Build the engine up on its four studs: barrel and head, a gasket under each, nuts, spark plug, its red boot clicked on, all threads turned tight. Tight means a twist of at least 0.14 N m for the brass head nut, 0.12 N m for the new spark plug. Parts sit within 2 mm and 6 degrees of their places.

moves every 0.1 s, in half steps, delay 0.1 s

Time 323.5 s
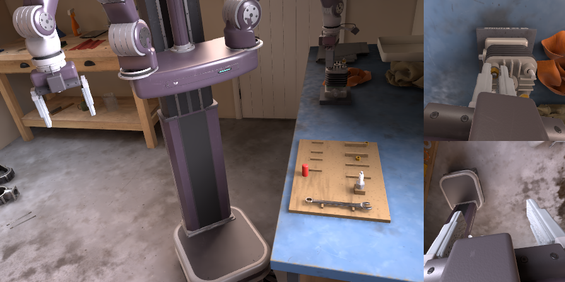C531 R401586444500600501407501462094e418485494 L606634605500600500552500586012e572518586

L500498500499620498500
L500500500499620498500
Re500502500 L500498500500620500500e506496504
L498498501500620500500
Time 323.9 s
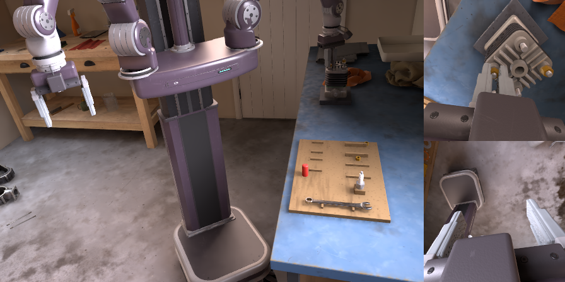C531 R401586444500600501407501462094e418485494 L606634605500600500599500517012e572518586

L498498501500620500500
L498498501500620500500
L497498499500620500500
L497498499500620500500
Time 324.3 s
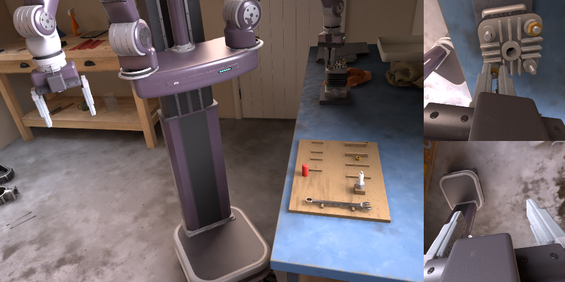C531 R401586444500600501407501462094e418485494 L606634605500600500576500435012e573518587

L498498501500620500500
L498498501500618500500
L496498501499618498500
L496498501499620498500
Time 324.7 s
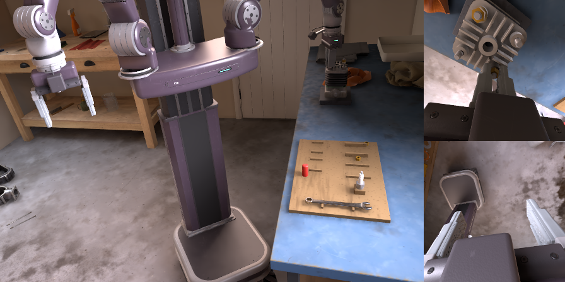C531 R401586444500600501407501462094e418485494 L606634605500600500499500400012e573518587

L496498501502620499500
L496498501502620499500
L496498501502620499500
L497498503500620500500
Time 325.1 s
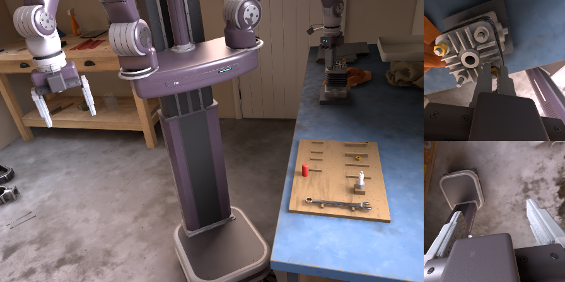C531 R401586444500600501407501462094e418485494 L606634605500600500423500436012e573518587

L497500503500620500500
L499500503502620499500
L499500503502620499500
L499498503502620499500
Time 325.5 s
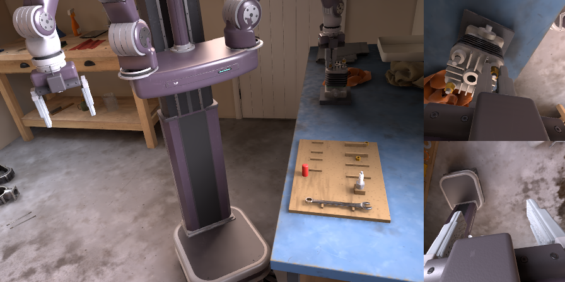C531 R401586443500600501407501462094e418485494 L606634605500600500402500518012e573518587

L499498503499612498500
L499498503500570500500
L499498503500526500500
hold
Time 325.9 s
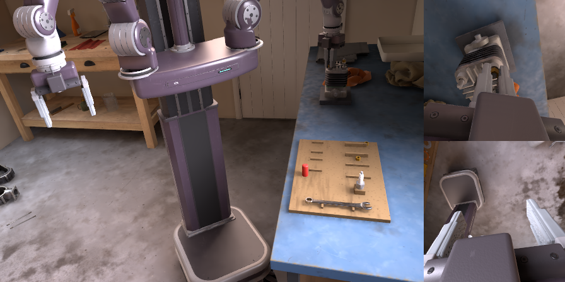C531 R401586444500600501407501462094e418485494 L606634605500600500432500573012e573518587

hold
L499498503502452499510
L499498503502402499508
L498500501500380500500
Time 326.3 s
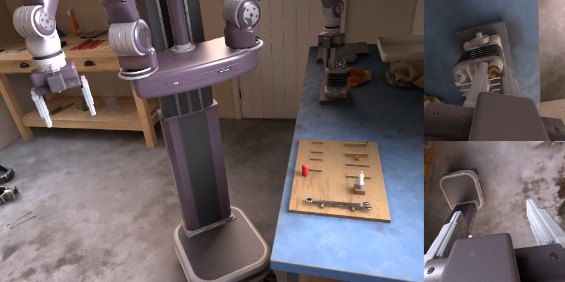C531 R401586444500600501407501462094e418485494 L606634605500600500418500557022e573518587

L500500500500380500500
L499498498500380500500
L499498498500380500500
L497498499500380500500
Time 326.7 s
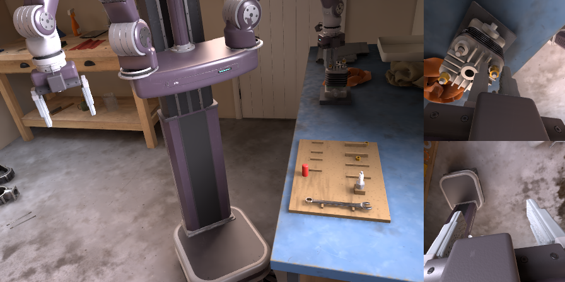C531 R401586444500600501407501462094e418485494 L606634605500600500404500473020e573519587

L498498501500380500500
L498498501500380500500
L499498498500380500500
L499498498500380500500
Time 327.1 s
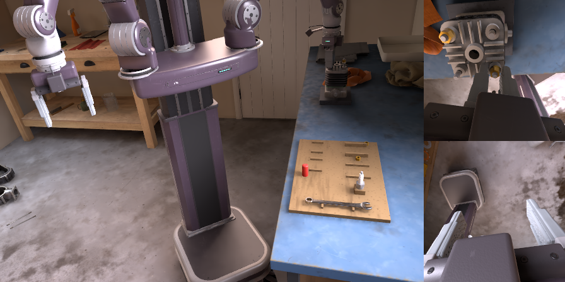C531 R401586444500600501407501462094e418485494 L606634605500600500459500409020e573519587

L499498498500382500500
L498498501500382500500
L498498501500380500500
L497498499500380500500
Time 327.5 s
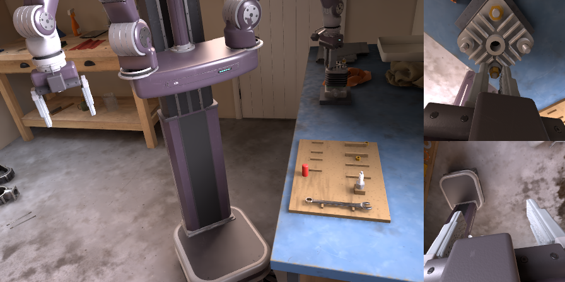C531 R401586444500600501407501462094e418485494 L606634605500600500543500410020e572518586

L499498498500380500500
L499498498500380500500
L500498500500380500500
L500498500500380500500
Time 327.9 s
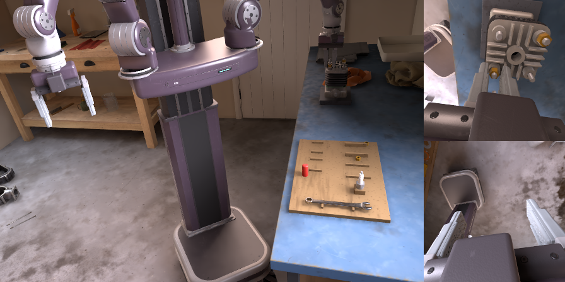C531 R401586444500600501407501462094e418485494 L606634605500600500597500475020e572519586

L498500501500380500500
Re500502500 L497500499500380500500e506496504
L497498499500380500500
L499498498500382500500
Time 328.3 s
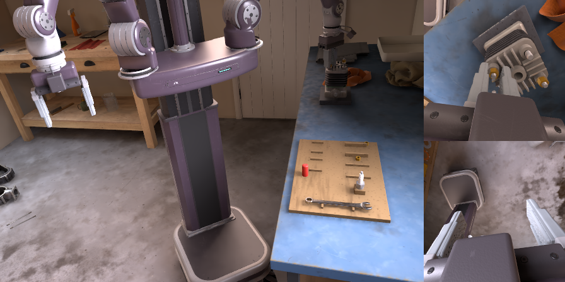C531 R401586444500600501407501462094e418486494 L606634605500600500581500558020e573518587

L500498500502396499480
L497498499502476499500
L500498500499564498500
L500498500499610498500
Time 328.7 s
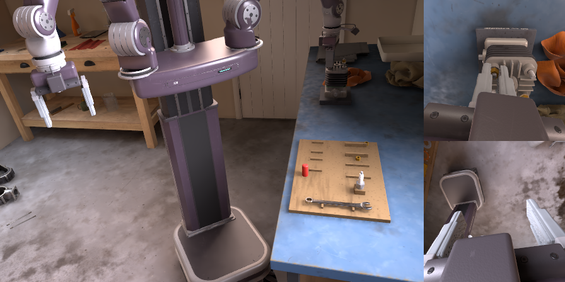C531 R401586444500600501407501462094e418486494 L606634605500600500551500586012e573518587

L500498500500618500500
L500498500500618500500
L500498500500618500500
L498498501500618500500
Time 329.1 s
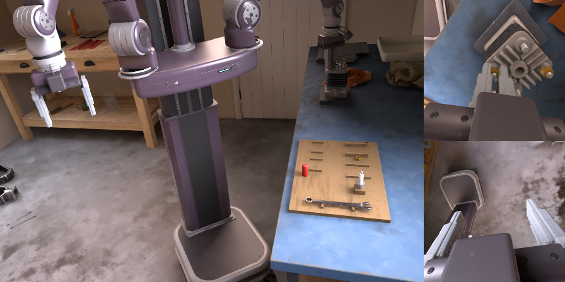C531 R401586444500600501407501462094e418486494 L606634605500600500598500518012e573518587

L498498501500618500500
L498498501500618500500
L498498501500618500500
L498498501500618500500
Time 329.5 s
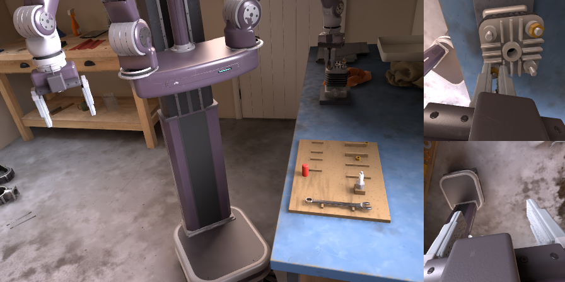C531 R401586444500600501407501462094e418486494 L606634605500600500578500437012e573518587

L498498501500618500500
L498498501500618500500
L498498501500618500500
L496498501499618498500
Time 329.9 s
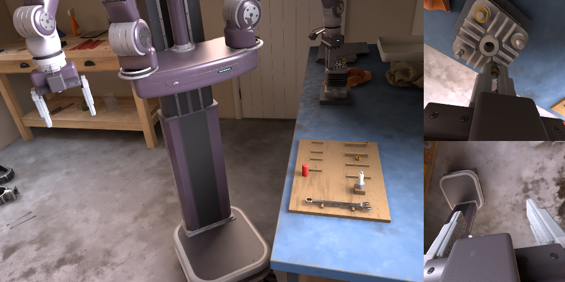C531 R401586444500600501407501462094e418486494 L606634605500600500503500400012e573519587

L496498501499610498500
L496498501500570500500
L496498501503528501500
hold
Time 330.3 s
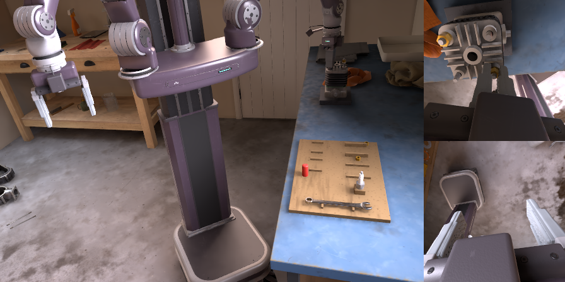C531 R401586444500600501407501462094e418486494 L606634605500600499444500417012e573518587

hold
L496498501500542500500
L496498501500582500500
L497498503500600500500
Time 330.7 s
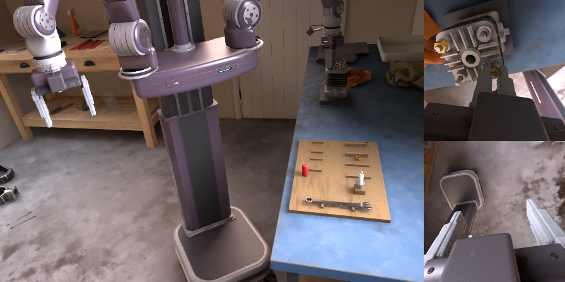C531 R401586444500600501407501462094e418486494 L606634605500600500429500430012e573518587

L499498503500594500500
L498498501500562500500
hold
hold
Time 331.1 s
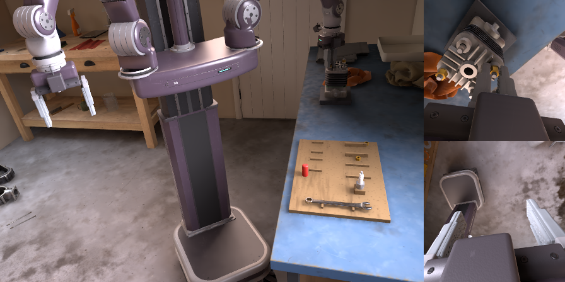C531 R401586444500600501407501462094e418486494 L606634605500600500403500476014e573519587

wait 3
L499498496
hold
hold
L499498496500502500510
L499498496500502500507
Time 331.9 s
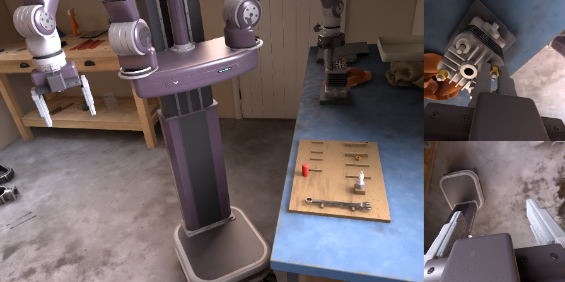C531 R401586444500600501407501462094e418486494 L606634605500600500403500476014e573519587

L499498496
hold
L497484492500496500500
L500460483500488500500
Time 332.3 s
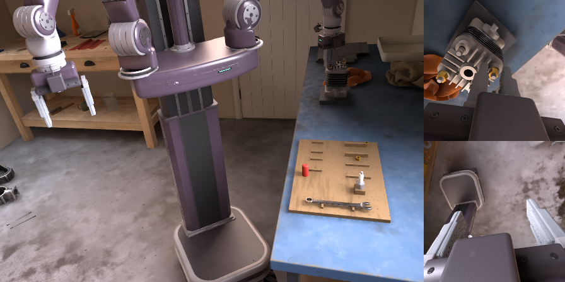C531 R401586444500600501407501462094e418486494 L606634605500600500403500477021e573518586

L502456451500468500513
L505476405500442500500
L507500375500424500500
L508512366500418500500
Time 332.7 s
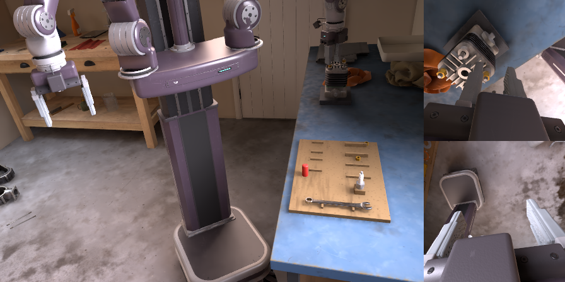C531 R401586444500600501407500462094e418486494 L607628594500600500411500455034e572512579

L509524368498418501500
L509534370498422501500
L508542372498426501500
L507548375497428499500
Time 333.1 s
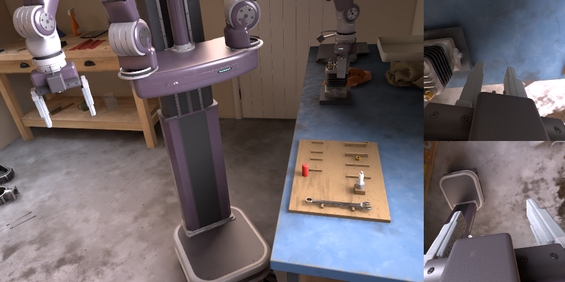C531 R401586443500600501407500462094e418486494 L608633566500600501450500413034e576513562

L507550377499428498500
L507552377499428498500
L507552375497428499500
L507550375497428499500
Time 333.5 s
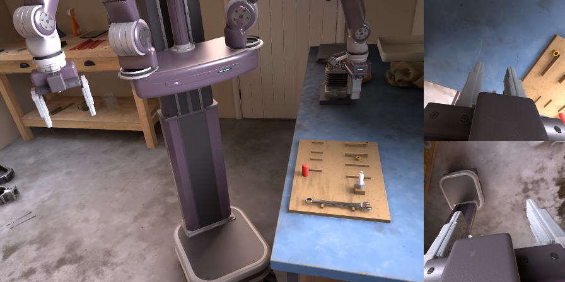C531 R401586443500600501407501462094e418486494 L610643540500600501501501400034e581522544

L508554383497430499500
L507562394497432499500
L504564416497440499500
L503560442497452499500
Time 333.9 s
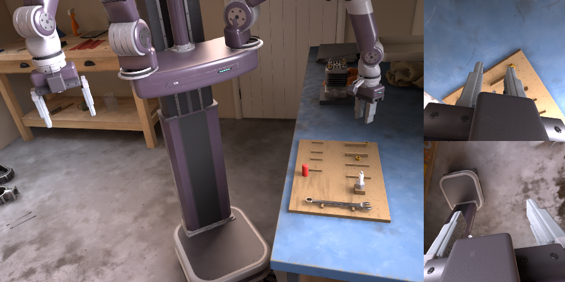C531 R401586443500600501407501462094e418486494 L611655516500600501549501413034e583535527

L501544468497468499500
L500522487
hold
hold
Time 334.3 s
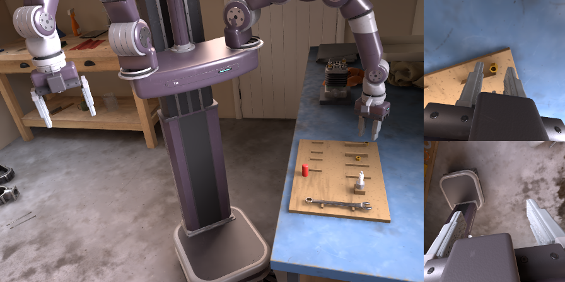C531 R401586443500600501407501462094e418486494 L612664507499600500569501428034e583545521

hold
hold
hold
L501498504
hold
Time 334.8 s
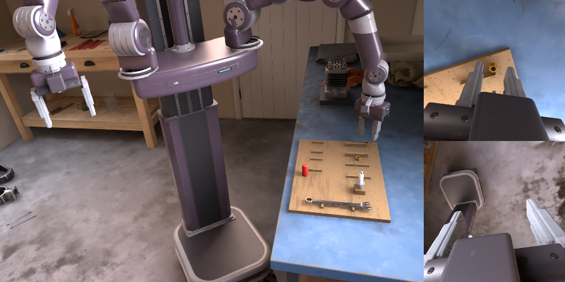C531 R401586443500600501407501462094e418486494 L611664507500600500569500428034e583545521

L499498503
hold
hold
L498498501500500500490
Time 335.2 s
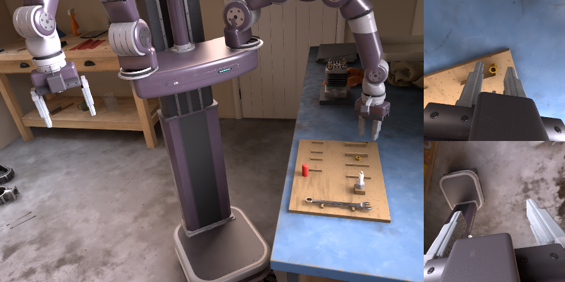C531 R401586443500600501407501462094e418486494 L612664507500600500569500428034e583545522

hold
hold
hold
L499500503
L501512502500510500500
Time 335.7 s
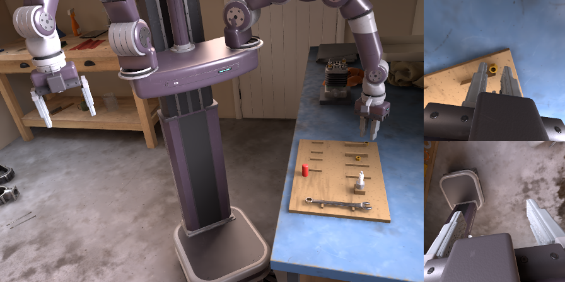C531 R401586443500600501407501462094e418486494 L612664507500600500569500428024e583545521

L501526502500520500500
L501528502500516500500
L501522502499508498500
L501512502
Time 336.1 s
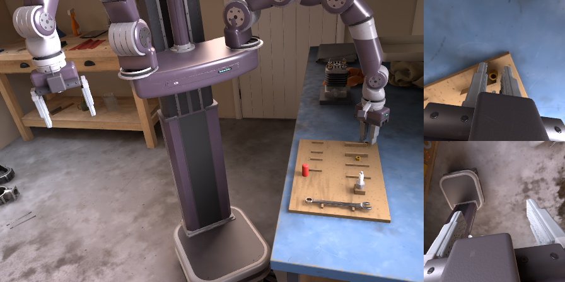C531 R401586443500600501407501462094e418486494 L612669507499600500561500421024e584549521

hold
L498498501
L498496501500500500476
hold
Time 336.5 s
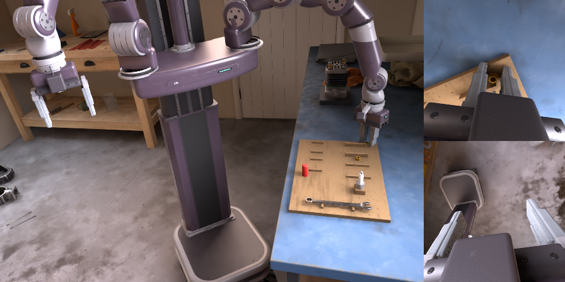C531 R401586443500600501407501462094e418486494 L612671507500600500561500421024e584551521

hold
hold
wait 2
L498470501
L498438505500496500500
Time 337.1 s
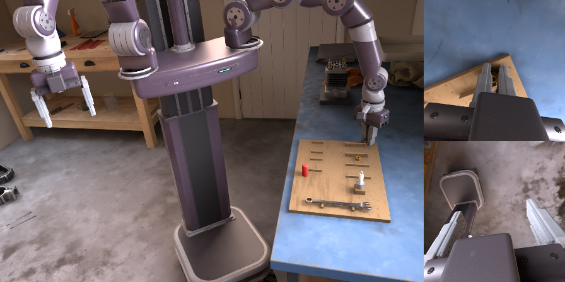C531 R401586443500600501407501462094e418486494 L612670507500600500561500421012e584551521

L498414524500482500500
L496408550500466500500
Re500502500 L493418583501444502500e500418555
L493436606501426502500
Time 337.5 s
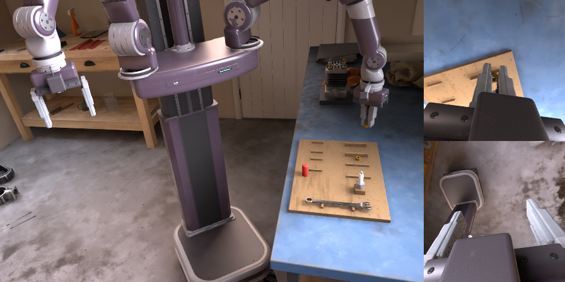C531 R401586443500600501407501462094e418486494 L612653514501600499574499432012e582536526

L493448619501416502500
L494452621503414501500
L492452622503412501500
L490450622503412501500
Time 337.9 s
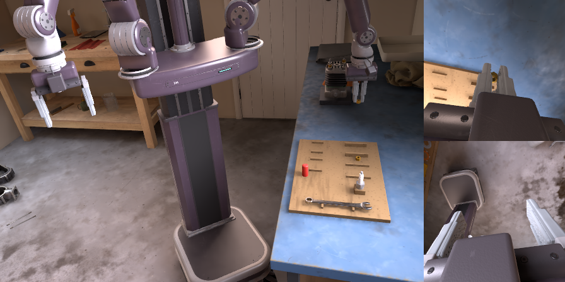C531 R401586444500600501407501462094e418486494 L611642538500600499599500486012e582522542

L490450622502414499500
L490452622502414499500
L492454622501412502500
L492454622501412502500
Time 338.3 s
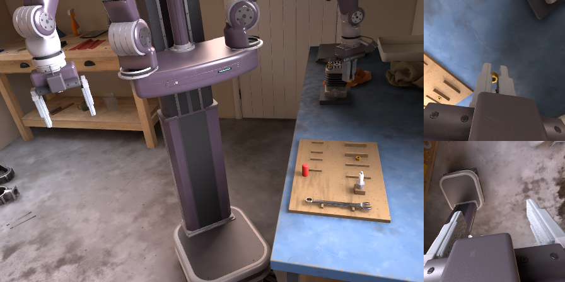C531 R401586444500600501407501462094e418486494 L610632564501600499588500547012e578514559

L494460621503410501500
L494470621503408501500
L491484620503404501500
L492494617503402501500
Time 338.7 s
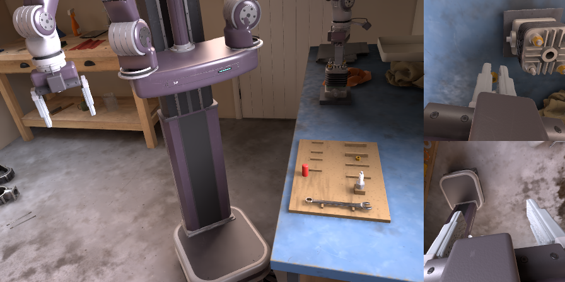C531 R401586444500600501407501462094e418486494 L609625589500600499542501591012e572510574

L494504615503402501500
L494512608502410499500
L495520589502438499500
L495522563502466499500
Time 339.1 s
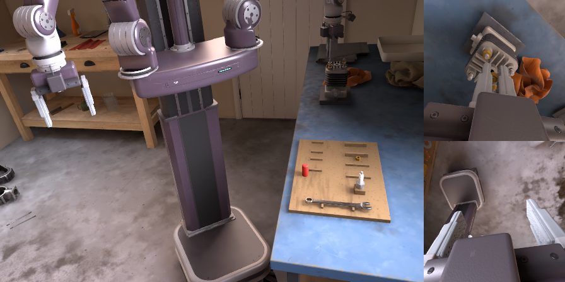C531 R401586444500600501407501462094e418486494 L608626612500600499477501597012e570514587

L497516535
hold
hold
hold
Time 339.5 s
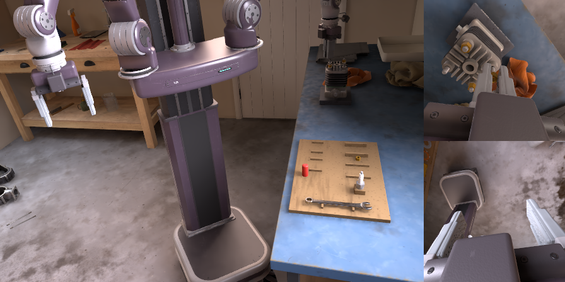C531 R401586444500600501407501462094e418486494 L608629618501600500469500595012e570518592

hold
hold
L499498498
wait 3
L497502499
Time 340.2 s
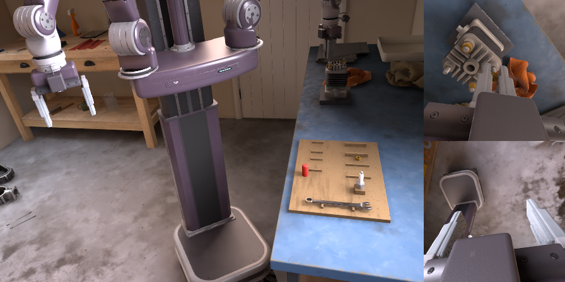C531 R401586444500600501407501462094e418486494 L608629618501600500469500595012e571518592

L497506499
L499510498
L499514498
L499516498
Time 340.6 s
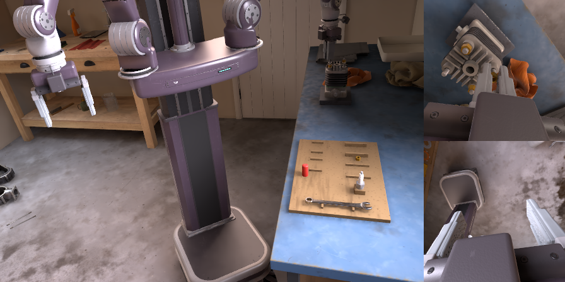C531 R401586444500600501407501462094e418486494 L608631618501600500469500595012e571519593

L497514499
L497508499
hold
hold
L499500503500548500500
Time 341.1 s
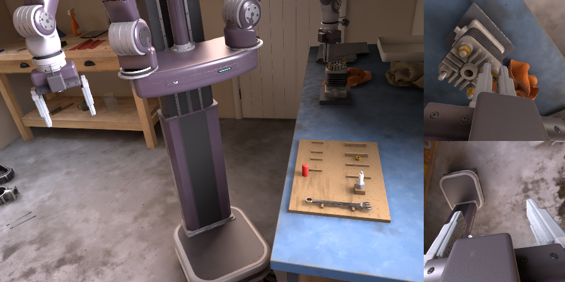C531 R401586444500600501407501462094e418486494 L608633618501600500469500595012e572521593

L498500505500598500500
L498500507500620500500
L501500508500622500500
L503500508502622499500
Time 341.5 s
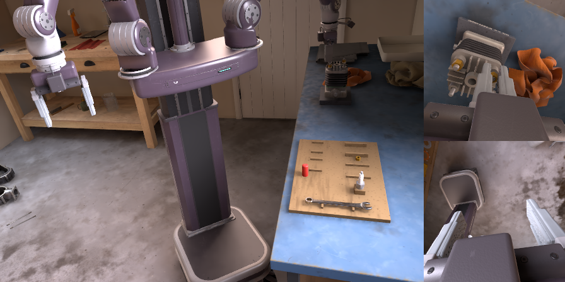C531 R401586444500600501407501462094e418486494 L608633619501600500524500597012e572522594

L504500505502622499500
L506500504500620500500
L507500502500620500500
L508500499502622499500
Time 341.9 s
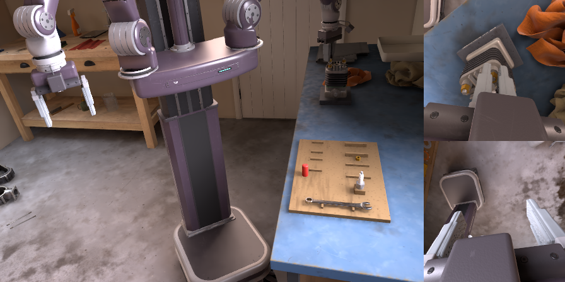C531 R401586444500600501407501462094e418486494 L609633620501600500590500543012e572523594

L508500499502622499500
L508500497500622500500
L507500495500622500500
L506500492500622500500
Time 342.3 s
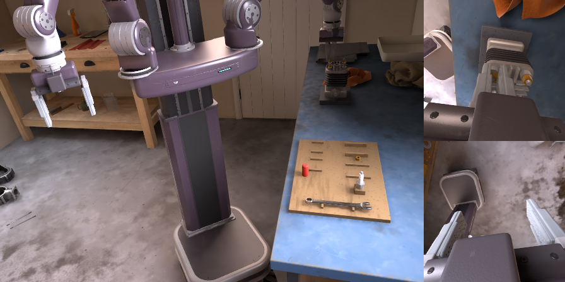C531 R401586444500600501407501462094e418486494 L611633620500600500590500457012e573524594

L506500492500622500500
L503500490500622500500
L500500489500620500500
L499500490500620500500
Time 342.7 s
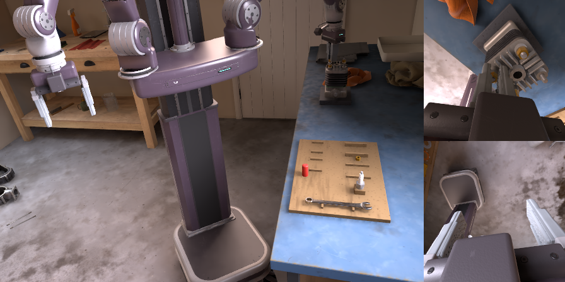C531 R401586444500600501407501462094e418486494 L612633619500600500524500403012e573524593

L497500491500622500500
L495500491500622500500
L493500492500622500500
L491500493500622500500
